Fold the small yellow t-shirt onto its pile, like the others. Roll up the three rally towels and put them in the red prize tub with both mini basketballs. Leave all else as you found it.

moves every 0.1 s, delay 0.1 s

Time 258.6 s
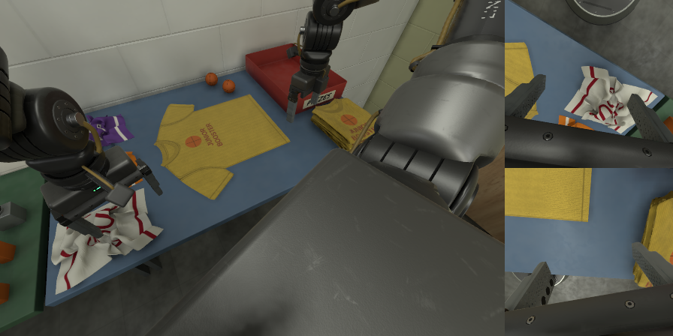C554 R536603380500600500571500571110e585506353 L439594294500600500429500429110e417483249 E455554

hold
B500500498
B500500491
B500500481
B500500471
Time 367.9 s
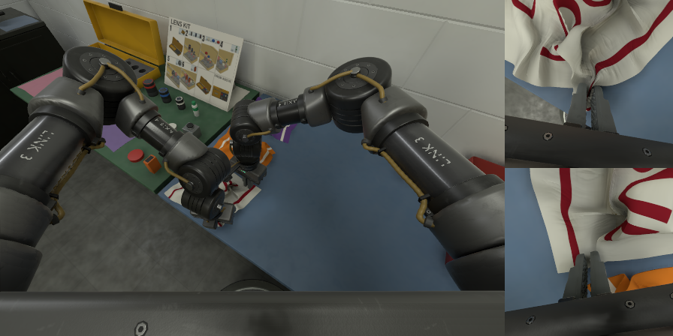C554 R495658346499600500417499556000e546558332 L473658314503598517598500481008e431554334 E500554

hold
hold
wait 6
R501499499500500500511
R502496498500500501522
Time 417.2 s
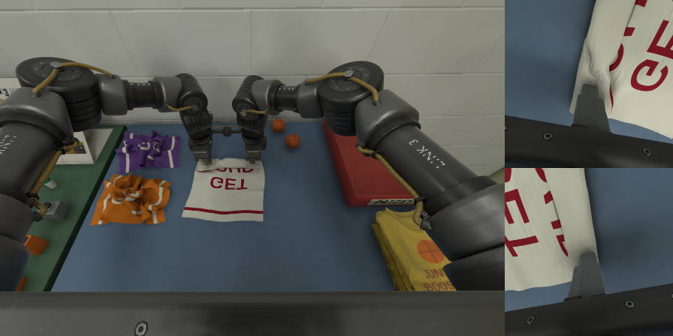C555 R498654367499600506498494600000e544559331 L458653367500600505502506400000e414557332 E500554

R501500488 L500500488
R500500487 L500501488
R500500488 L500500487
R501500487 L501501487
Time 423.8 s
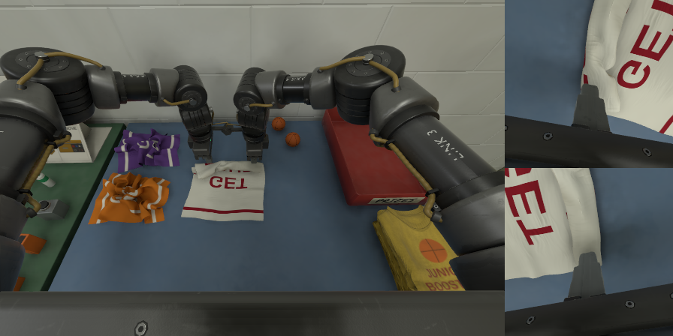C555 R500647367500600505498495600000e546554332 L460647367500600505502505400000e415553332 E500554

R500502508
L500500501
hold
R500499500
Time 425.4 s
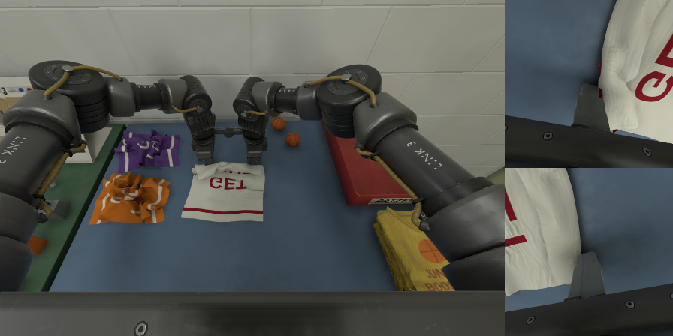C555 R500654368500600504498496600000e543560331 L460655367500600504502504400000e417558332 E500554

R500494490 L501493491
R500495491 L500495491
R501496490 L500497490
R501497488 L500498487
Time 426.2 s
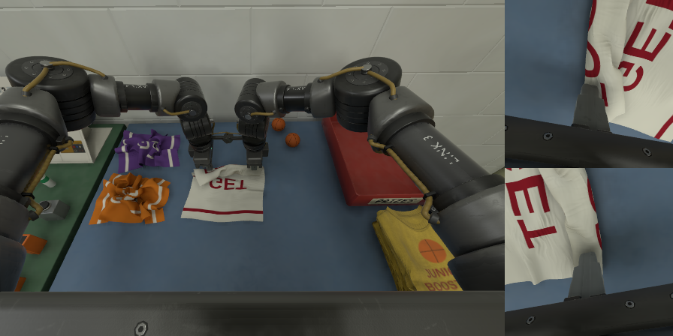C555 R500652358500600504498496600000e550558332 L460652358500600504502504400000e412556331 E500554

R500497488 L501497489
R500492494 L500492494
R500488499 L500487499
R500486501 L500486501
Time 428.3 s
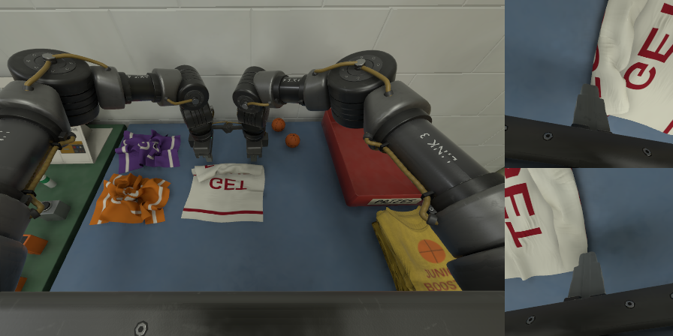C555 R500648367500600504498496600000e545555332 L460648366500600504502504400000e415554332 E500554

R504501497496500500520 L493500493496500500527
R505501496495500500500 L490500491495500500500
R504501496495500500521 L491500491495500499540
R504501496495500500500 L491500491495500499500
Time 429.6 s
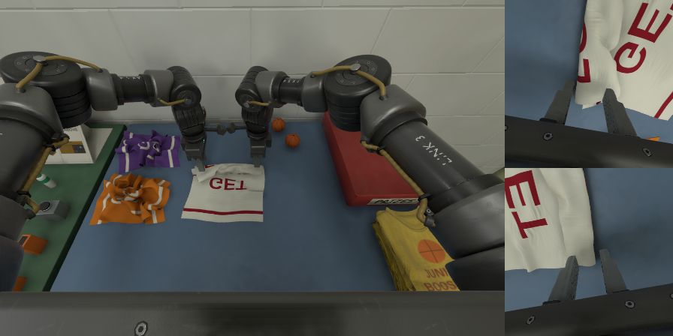C554 R502651364500600493498507600030e544558331 L454651361500600494502494400040e411556331 E500554

R501517500 L498518502
R501513500 L499514500501500500500
R501509499 L500509500
R501506499 L501506499
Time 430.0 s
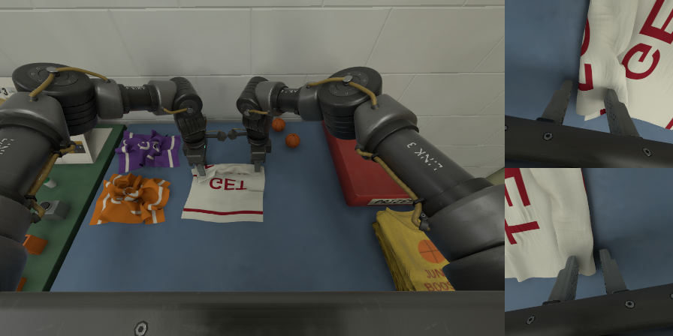C555 R503657364500600493498507600030e543562331 L454657361500600495502495400044e412559331 E500554

R500506500 L501506500
L500504500
hold
hold
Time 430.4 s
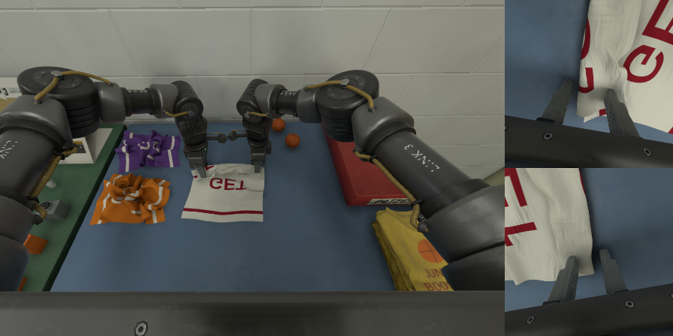C554 R503658365500600493498507600030e543563331 L454658362500600495502495400044e412560331 E500554

R500503499500500500495 L500501500500500500493
hold
hold
hold
hold
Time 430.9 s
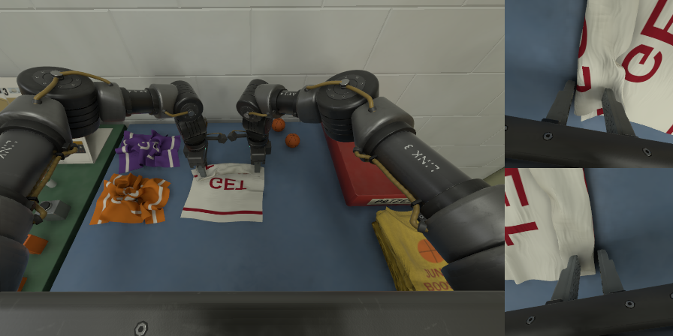C554 R503658364500600493498507600025e543563331 L454658361500600495502495400037e412560331 E500554

hold
R500503501500500500495 L500501501500500500492
hold
hold
hold
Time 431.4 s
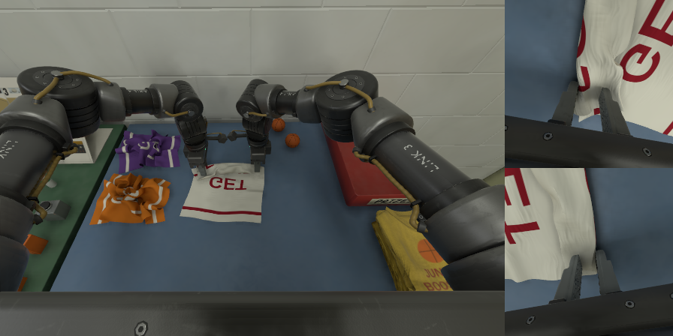C554 R503658364500600493498507600020e542563331 L454658362500600495502495400029e412560332 E500554

R500503500500500500494 L500501501500500500492
hold
hold
hold
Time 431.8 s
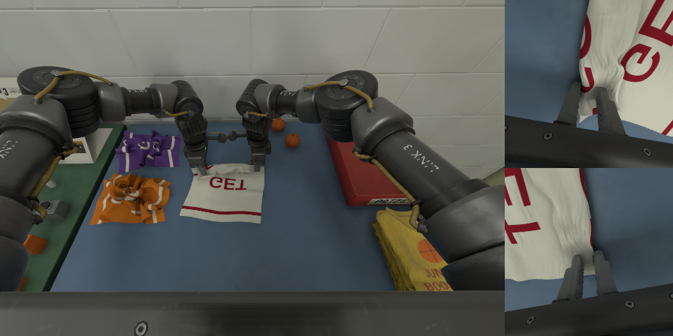C554 R503658364500600493498507600016e542563331 L454658362500600495502495400022e412560331 E500554

R501503501500500500494 L500501501500500500492
hold
hold
hold
R500504500500500500496 L500502500500500500493
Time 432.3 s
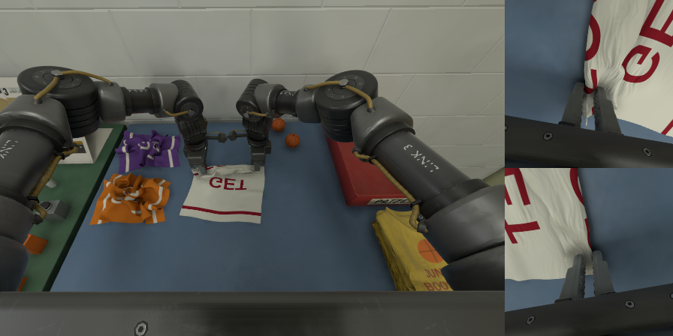C554 R503658365500600493498507600012e542563331 L454658362500600494502494400015e412560332 E500554

hold
hold
hold
R501504499500500500495
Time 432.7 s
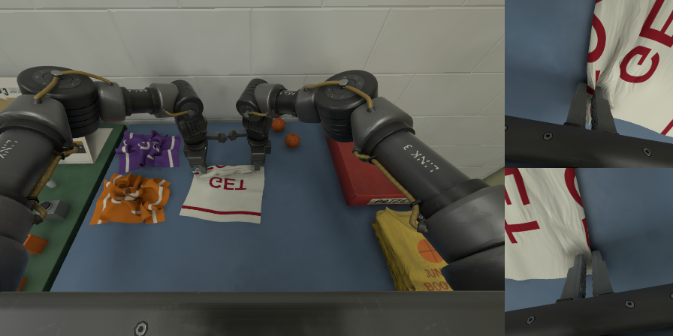C554 R503657365500600493498507600010e542563331 L454658362500600495502495400008e412560332 E500554

R501504499500500500495
hold
hold
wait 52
R501497499502500500500 L499495499502500500500
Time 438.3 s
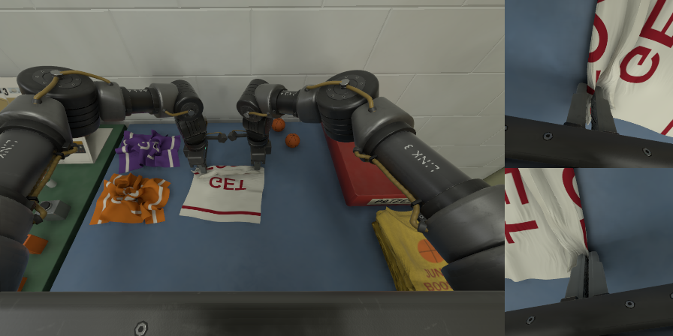C554 R503658364500600493498507600003e543563331 L454658362500600495502495400008e412560331 E500554

R501491497505500500500 L499489497504500500500
R501487496507500500500 L499484496506500500495
R501486494509500500500 L500484493507500500500
R501487492510500500500 L500485492510500500500
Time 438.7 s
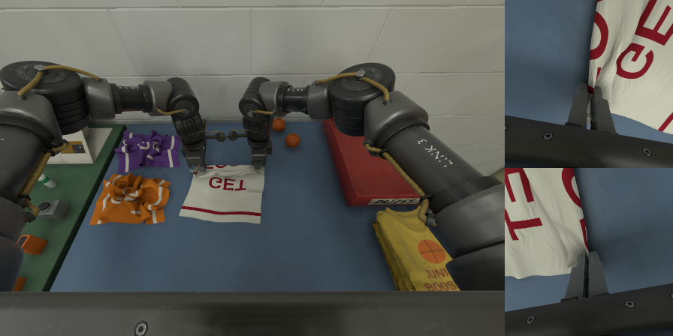C555 R503654363500600502498498600003e550559332 L454652360500600502502502400004e407557330 E500554

R500488490512500500500 L501487490512500500500
R500491489513500500500 L500489489513500501500
R500493488514500501500 L500492487514500501500
R501497486514500501500e509495501 L500496486514500501500
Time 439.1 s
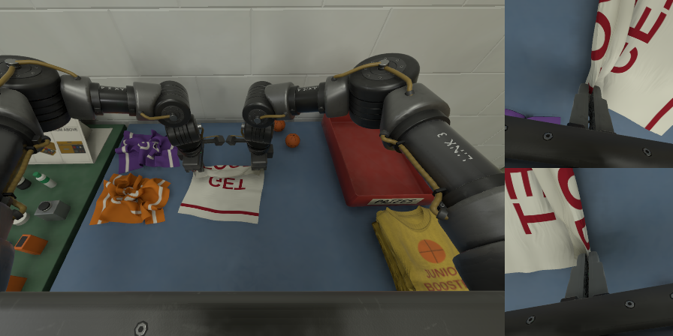C555 R503650358500598520498480598003e557556333 L454648356499598520502520402004e401554328 E500554

R501500486514500500500 L501501485514500500500
R501504486514500500500 L500504485514500500500
R500505487513500500500 L500506486513500500500
R500506488512500500500 L500507488512500501500
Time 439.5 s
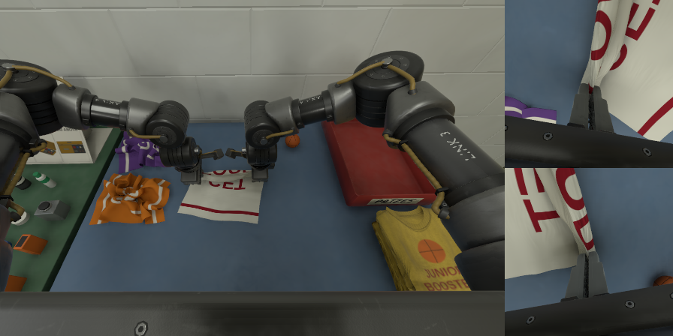C555 R503650353499592538498462592003e557556333 L454649350499592538502538408004e400557328 E500554

R501507489511500500500 L501508489511500501500
R501509490510500500500 L501510490511500501500
R501509492509500500500 L501510492509500500500
R500505496506500500500 L500507495506500500500
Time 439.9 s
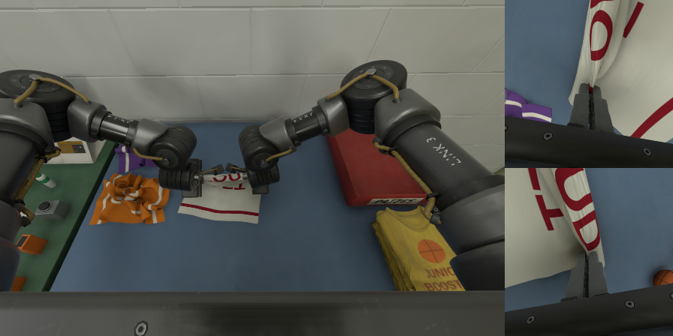C555 R503653349499586551498449586003e552560332 L454652346499586551502551414004e404562329 E500554

R500502498
R500500500 L500501500
hold
hold
hold
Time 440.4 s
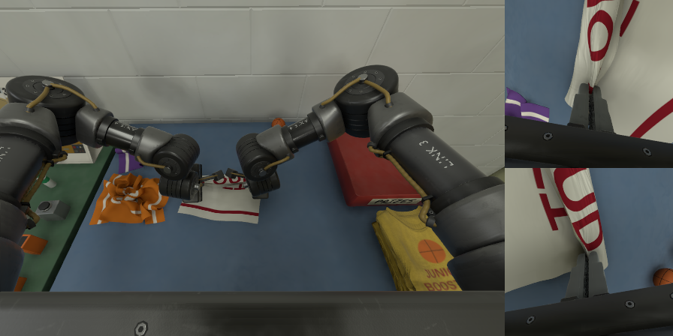C555 R503654349499585553498447585003e551561332 L454653345499585553502553415004e405563329 E500554

R500499500500500500508 L500499500500500500510
R500499501500500500519 L500498501500500500522
R500498501 L500497501
R500496500500500500515 L500496500500500500512e502494501
R500490497498500500500e496484501 L499491496498500500500e505482503
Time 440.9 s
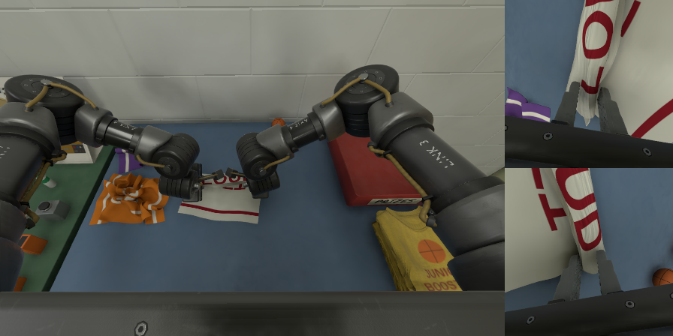C555 R503653349499585553498447585028e551561332 L454652346499585553502553415032e405562329 E500554

R500485493496500500511e495474501 L499486492496500500509e507472505
R501483488493500500500e498473501 L499483489493500500500e503470502
R501485484491500500500 L499485485491500500500e497479500
R501490483490500500500 L497490484490500500500e491487499
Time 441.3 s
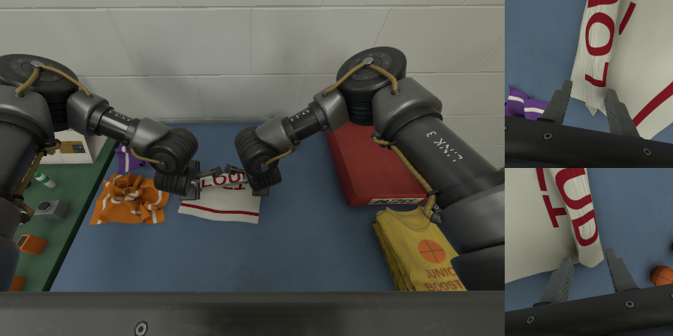C554 R503648346499588547498453588044e551551333 L454647343499588547502547412044e406552330 E500554

R499496483490500500500 L496496485490501500500e489492498
R499500481489501500500e500491500 L495500484489501500500
R499500479489502500500e497487499 L495501483489502500500
R498499476488503500500e497489499 L494500482488502500500
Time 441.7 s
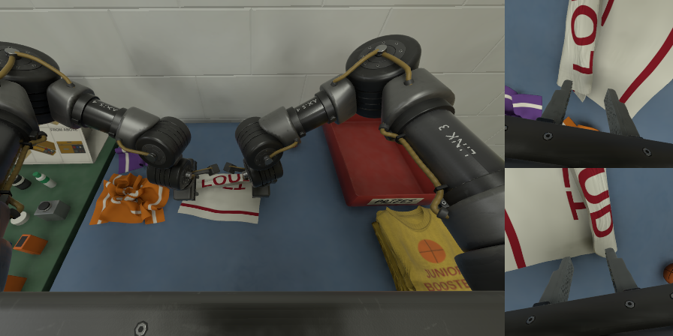C555 R503646338499594534499466594044e551547333 L452645336499594534501534406044e402549328 E500554

R498500473487503500500 L492500482487503500500
R497500471486503500500 L491500481486504501500
R498501470485504500500 L490501480485504501500
R497500468485504500500 L490501479485504500500
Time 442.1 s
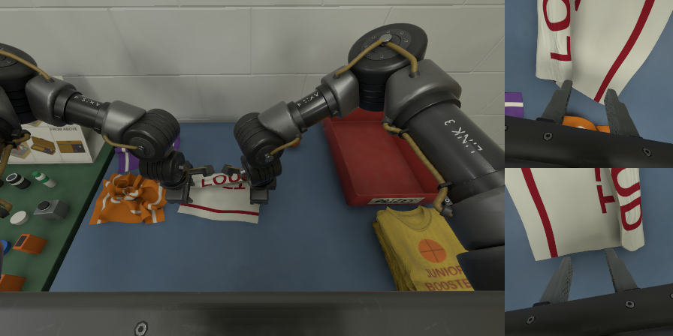C555 R502645327500599517503483599044e552547333 L449645329500599517496517401044e396548326 E500554

R497500469485504500500 L490501480485504499500
R498500479490503500500 L493500486490503500500
R499500491 L497500494
hold
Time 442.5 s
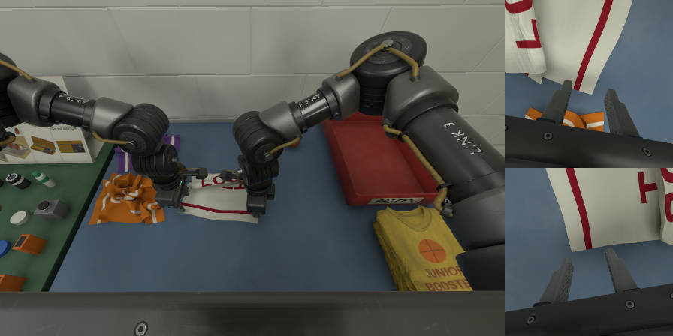C554 R502645317501600500508500600044e553549333 L446645322500600500492500400044e392548325 E500554

hold
hold
R498510501500502500500 L497510505500502500500
R496520503500503500500 L494520510500503500500
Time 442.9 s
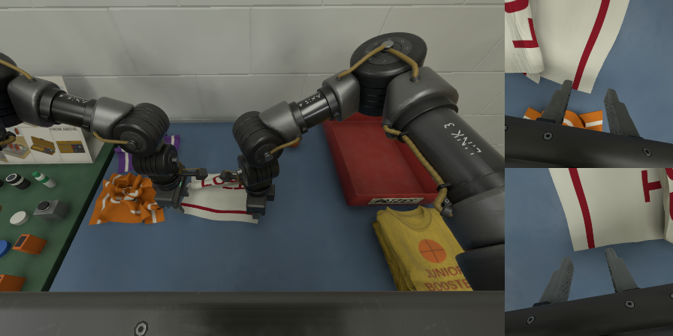C555 R501646317500600500508500600044e552550333 L445645322500600500492500400044e392549324 E500554

R496526504500504500500 L493526512500504500500
R496524504500504500500 L494524512500504500500
R498518502 L496518507500503500500
R499512500 L499512502
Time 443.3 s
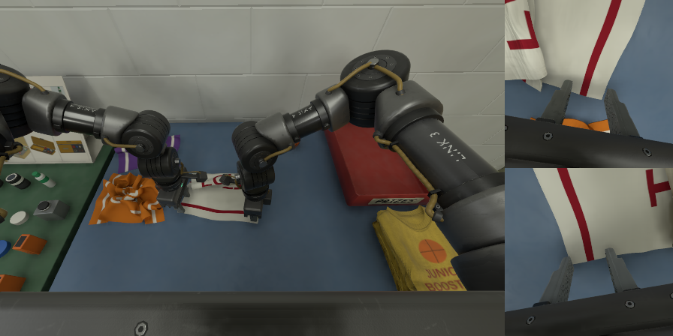C555 R500655319501600500514500599044e551558332 L443655326500600500486500401044e391556323 E500554

R500507500 L501507500
R500504500e500499500 L501504500
R500503500 L500502500
hold
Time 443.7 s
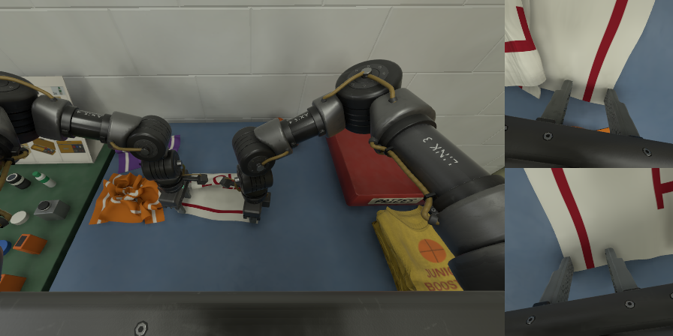C554 R499658319500600500514500599044e550559333 L443658327500600500486500401044e391558324 E500554

hold
R500503500500500500494 L500502500500500500493
hold
hold
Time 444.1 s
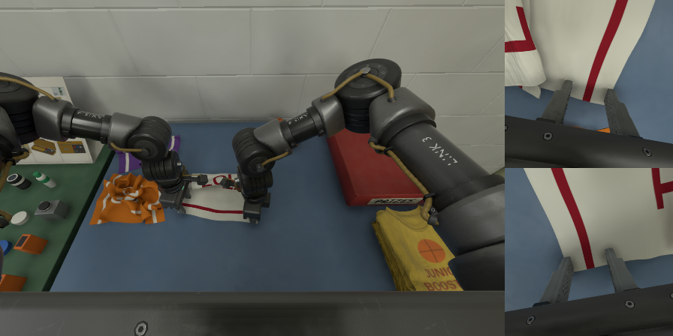C554 R499658319500600500514500599042e550559333 L443658327500600500486500401037e391558324 E500554

hold
R500503501500500500493 L500502501500500500494
hold
hold
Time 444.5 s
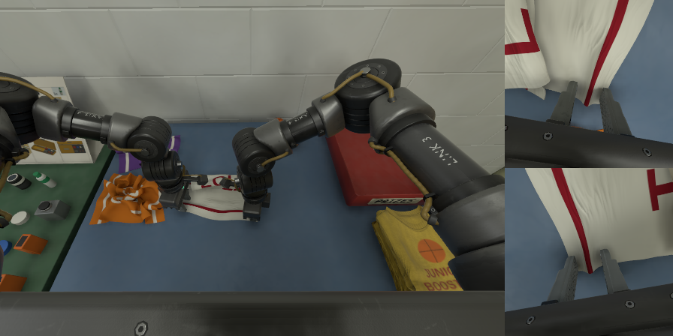C554 R499658319500600500514500599031e550559333 L443658327500600500486500401032e391558324 E500554

hold
R500503501500500500493 L500502500500500500493
hold
hold
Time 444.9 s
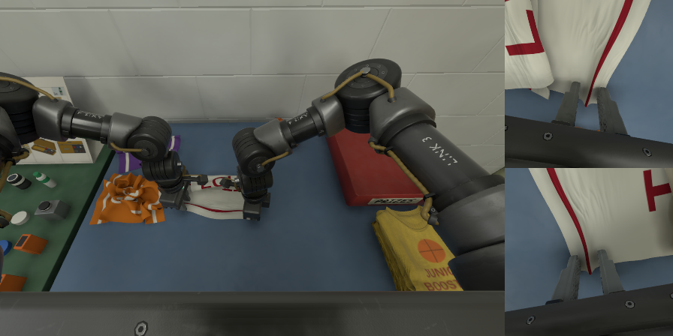C554 R499658319500600500514500599025e550559333 L443658327500600501486501401025e391558324 E500554

R501503500
R501503500500500500494 L499502500499500500494
hold
hold
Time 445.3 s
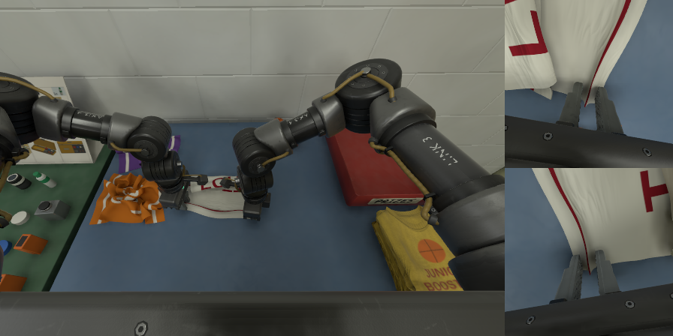C554 R499658319500600500514500599019e550559333 L443658327500600500486500401019e391558324 E500554

hold
R500503501500500500493 L500502501500500500494
hold
L500502500500500500497
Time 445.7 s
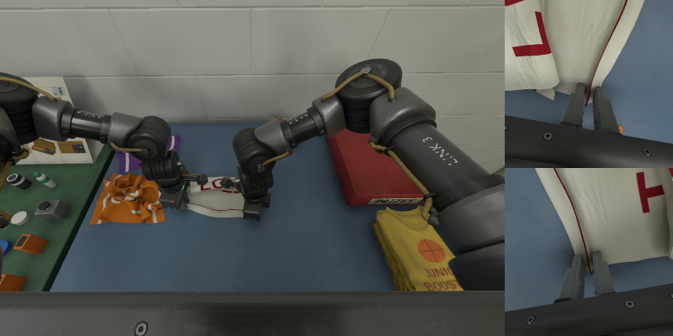C554 R499658319500600500514500599013e550559333 L443658327500600500486500401013e391558324 E500554

L500502500500500500494
R500503500499500500496
L499502500500500500503
R501503500500500500497
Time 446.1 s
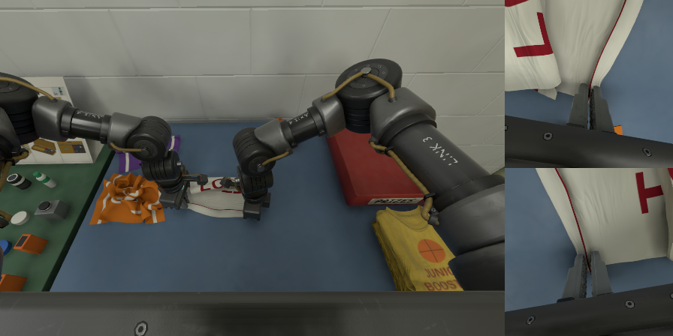C554 R499658319500600500514500599008e550559333 L443658327500600500486500401006e390558324 E500554

hold
L500502500500500500495
hold
hold
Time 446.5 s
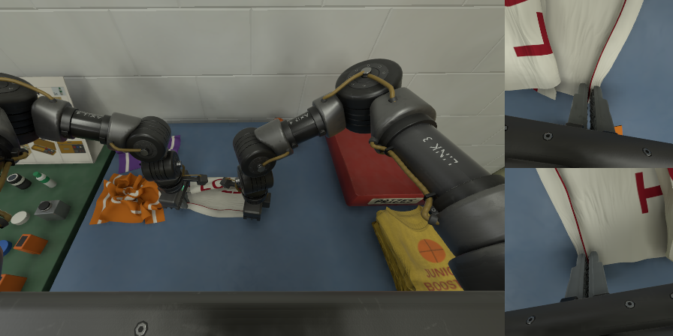C554 R499658319500600500514500599003e551559333 L443658327500600501486501401003e390558324 E500554

hold
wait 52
R501494502 L500493502
R502485503 L500485503
R502478503 L501477503
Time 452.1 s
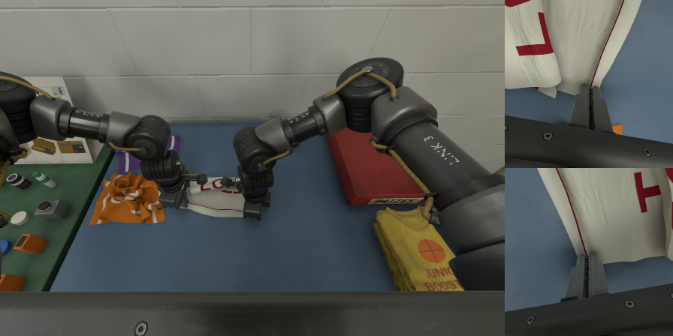C555 R500655319500600500514500599003e551557332 L443655327500600500486500401003e390556323 E500554

R502476501e503490502 L501475501e501478501
R501473502e504477501 L501473500500499501500
R502472502 L501473500
R503470503500499500500 L502470501499499500500
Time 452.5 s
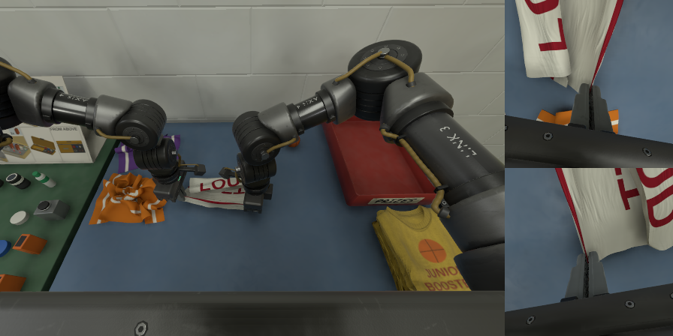C555 R500645320500600500514500599003e553548333 L443645328500600501487501401003e390547324 E500554

R503469502 L501469500499499500500
R503466503500498500500 L502466499500498500500
R503465503500497499500 L502465498500498500500
R503463503500497499500e503460494 L503463497500497500500
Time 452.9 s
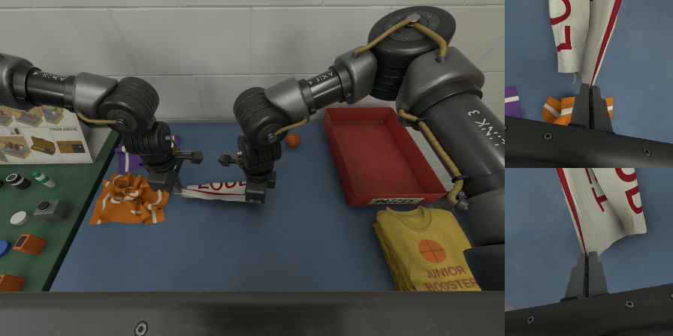C555 R501631321500600500511500599003e556538332 L444631328500600500489500401003e389537322 E500554

R503462503499497500500e504456491 L503462497500497500500e502464493
R503461503500497500500e507459491 L503461497500497500500e504457491
R504461502500497500500e509468491 L503461496499497500500e503461489
R504461502500497500500e510471491 L503461496499497500500
